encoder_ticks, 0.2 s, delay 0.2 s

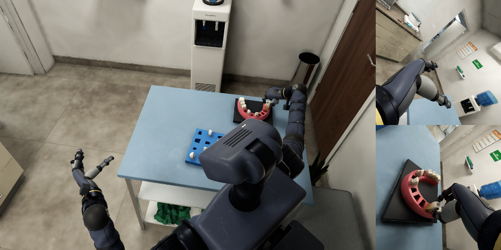R joints 18 50 43 53 58 -77 -82, 445 -736 943, 20 -22 -95, 93 36 11, 10, tips 16 29 124, 16 64 125, 7 45 63, -10 43 56, -22 42 51. L joints 11 18 15 139 40 -66 87, 510 217 1228, 58 -81 -5, -81 -58 5, 96, tips 15 12 123, 21 -106 124, 4 -106 125, -13 -107 122, -28 -104 102. Torso joints 766. Base. Camera -101 321 1997, 50 -43 -75, -64 -77 1
2254,2614,2535,2648,2713,1171,1115,10,16,29,124,16,64,125,7,45,63,-10,43,56,-22,42,51,2177,2254,2213,3634,2499,1297,3033,96,15,12,123,21,-106,124,4,-106,125,-13,-107,122,-28,-104,102,766,0,0,2048

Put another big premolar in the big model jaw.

2253,2605,2534,2623,2715,1192,1090,0,18,47,119,18,47,119,7,45,63,-11,42,56,-21,41,51,2177,2254,2213,3634,2500,1298,3033,96,15,12,123,21,-106,124,4,-106,125,-13,-107,122,-28,-104,102,766,0,0,2048
